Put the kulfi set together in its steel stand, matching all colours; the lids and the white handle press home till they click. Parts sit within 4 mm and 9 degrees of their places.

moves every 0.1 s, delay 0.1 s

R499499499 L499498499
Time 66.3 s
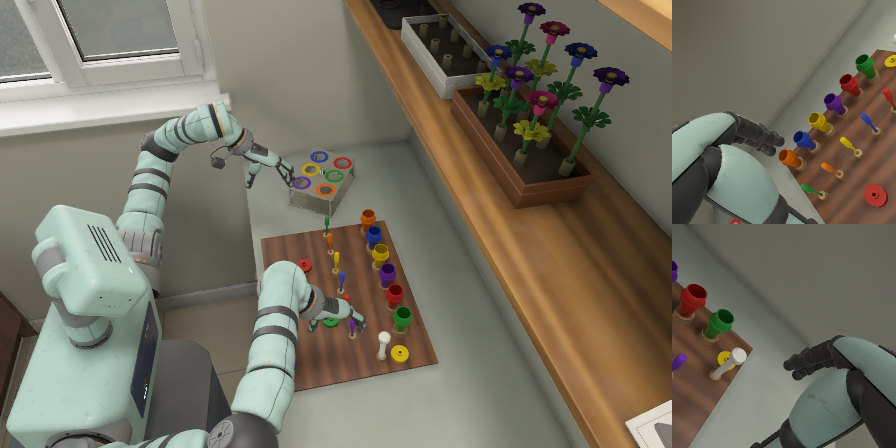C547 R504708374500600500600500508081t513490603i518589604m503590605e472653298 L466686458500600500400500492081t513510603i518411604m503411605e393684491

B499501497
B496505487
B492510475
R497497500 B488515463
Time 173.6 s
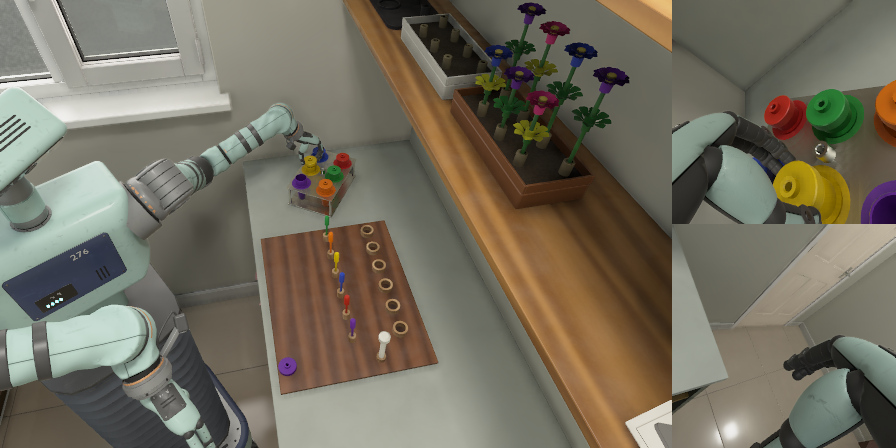C547 R449681315500600500564500424081t513490603i518589604m503590605e365619306 L488742547498600495412496453038t512489604i518438605m504437605e410712499

L499505499
L499502499
hold
hold
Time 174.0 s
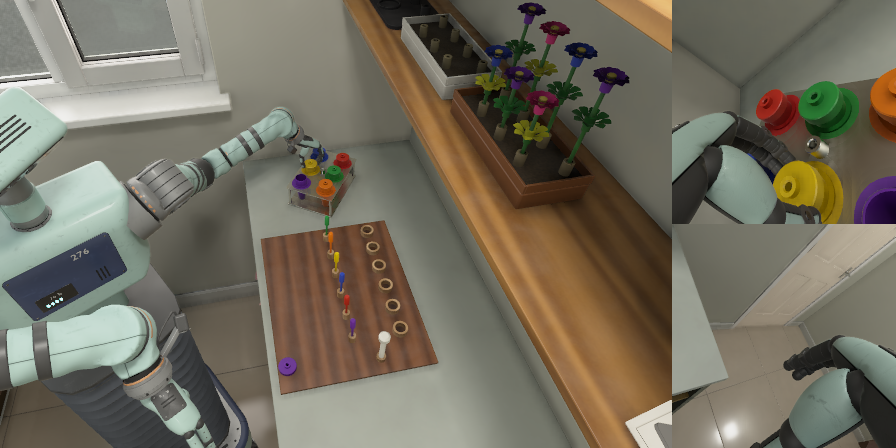C547 R449681315500600500564500424081t513490603i518589604m503590605e365619306 L488745547497600495412495453038t512489604i518438605m504437605e410713498

L499498500500501500500t501493499i500505499m500503499
L499498500500502500500t500499500i500501500m500501500
L499498499500503500500t500501500i500499500m500499500
L499498499500503500500t500501500i500498500m500498500
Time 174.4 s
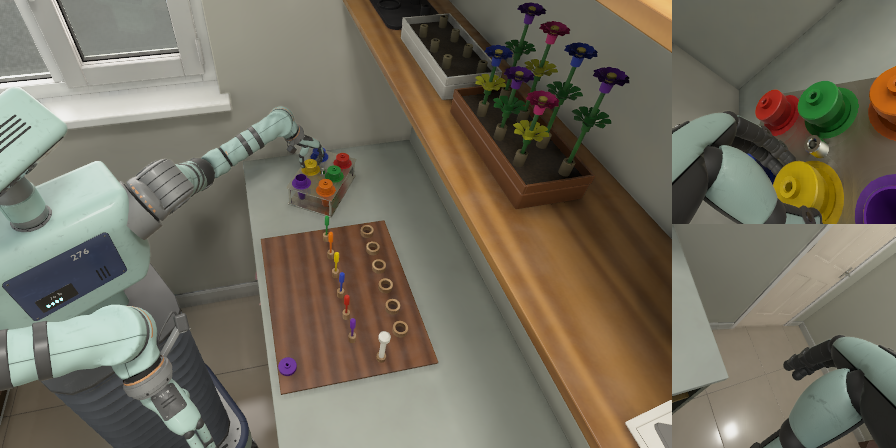C547 R449681315500600500564500424081t513490603i518589604m503590605e365619306 L488745547497600495411495455040t512490604i518438605m504437605e410713498

L499498499500502500500t500501500i500497500m500497500
L499495499500502500500t500502500i500497500m500497500
L499486499500502500500t500507500i500490500m500491500
L500476495500502500500t500512500i500485500m500486500
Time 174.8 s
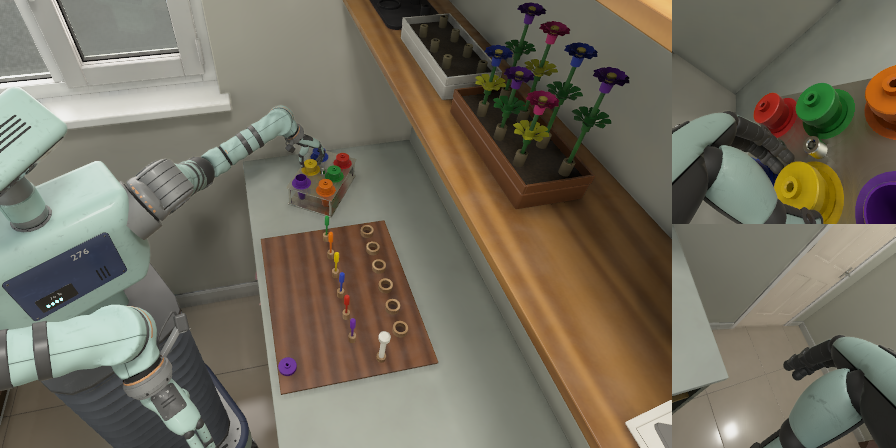C547 R449681315500600500564500424081t513490603i518589604m503590605e365619306 L488743547497600495409495458045t512492605i518434605m503434605e410712499

L504474482500505499500t500515500i500483500m500483500e499496503
L509477468500509499500t500509500i500488500e499501499
L511483457500512500500
L512489450500514500500
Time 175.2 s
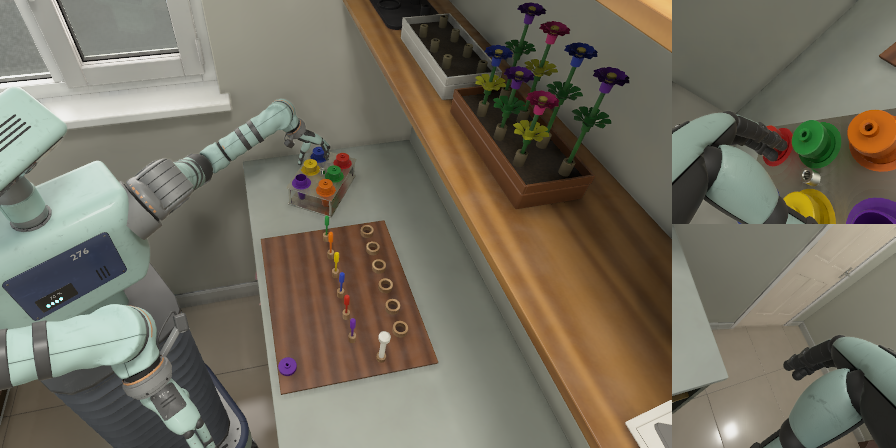C547 R449681315500600500564500424081t513490603i518589604m503590605e365619306 L491734537497600496406496467078t512506604i518416605m503416606e409710500

L512493448500515499500
L511494447499515499500e501506496
L509494447499515500500e503506496
L508495446499515500500e504505496
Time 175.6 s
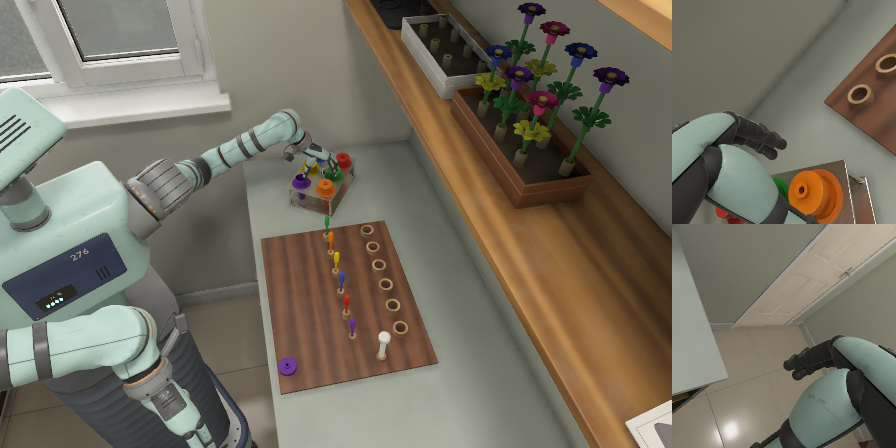C547 R449681315500600500564500424081t513490603i518589604m503590605e365619306 L496731515497600497401497489078t512506605i518415606m503415605e408712498

L506496446499516499500e504505496
L505497446499516499500e505505497
L503499445499516499500e507505497
L502499445499516500500e509506496
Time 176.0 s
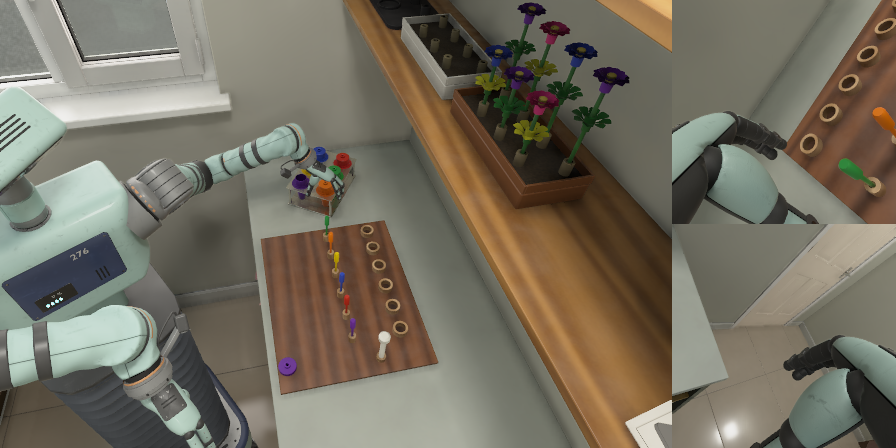C547 R449681315500600500564500424081t513490603i518589604m503590605e365619306 L498730491497600498401498512078t512506605i518415606m503415605e410714497

L500500446499515500500
L499501446500515499500
L498503446500516499500
L496504446499516500500e515510491
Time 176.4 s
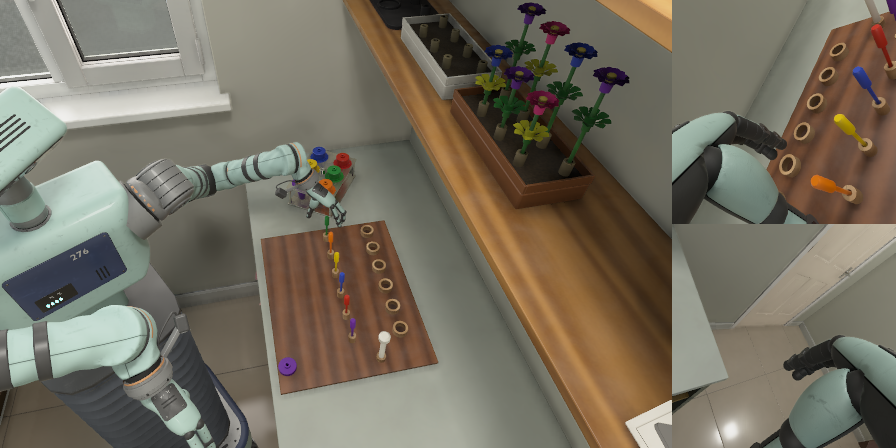C547 R449681315500600500564500424081t513490603i518589604m503590605e365619306 L498731468498600499406498535078t512506605i518415606m503415605e414716495

L494504446499516500500
L493505446499516499500
L492506447499515499500e515511487
L490507448499515500500e516513485
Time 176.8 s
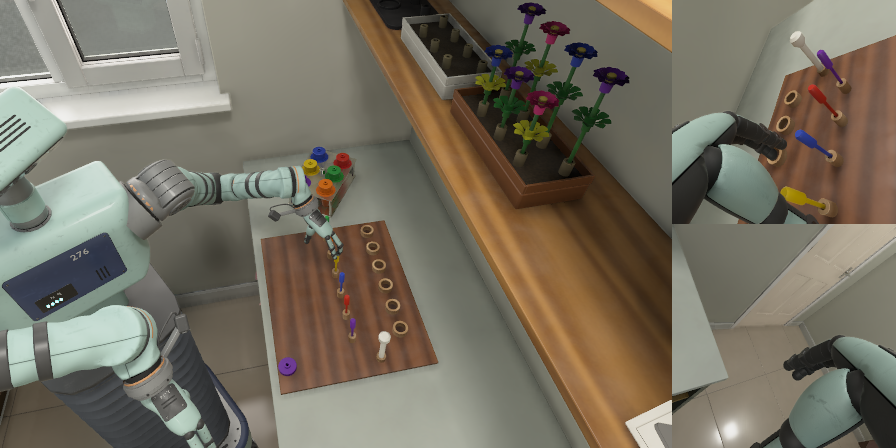C547 R449681314500600500564500424081t513490603i518589604m503590605e365619307 L496734444498600499417499556078t512506605i518415606m503415605e420720491

L488508448499515500500e516513484
L487509448499515499500e516513482
L486510449500515499500e515513480
L484511450500515499500e515513478
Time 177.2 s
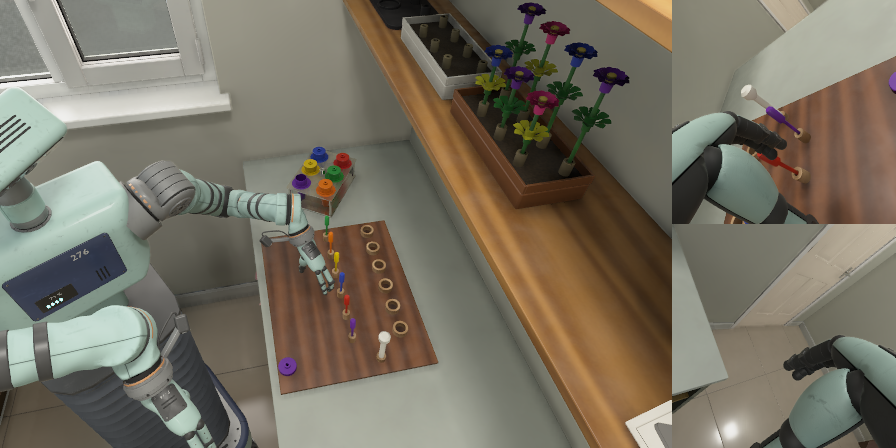C547 R449681314500600500564500424081t513490603i518589604m503590605e365619307 L491738422499600500431499573078t512506605i518415606m503415605e427726484

L483511451499515500500e513514476
L482512451499515500500e512514474
L481513452500515500500e510513472
L481514453500514500500e507513471
